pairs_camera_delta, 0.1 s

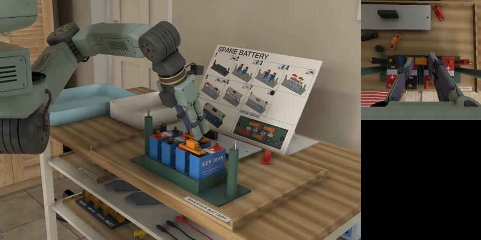R 33 18 1032, 32 76 57, 68 24 -69, 34. Base. Camera 471, 2 -95 -31

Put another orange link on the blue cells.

position x=+1 y=-14 z=-3 grip=+8 | base forward=+0 left=+0 turn_left=+0.0
